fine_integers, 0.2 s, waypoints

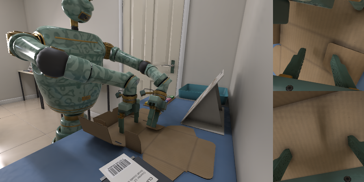R 486 -4 15, 0 0 -100, -4 100 0, 109. L 586 32 37, 3 -53 -85, -3 85 -53, 49. Base. Camera 841 -467 328, -55 80 -24, 82 57 2
48610,-350,1479,-661,31368,-4,10921,58564,3230,3664,-551,29988,-8532,4917,0,0,0

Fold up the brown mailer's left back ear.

48592,-441,230,-676,31445,-107,11000,58708,3263,6160,-505,30053,-8574,5014,3,-8,-6
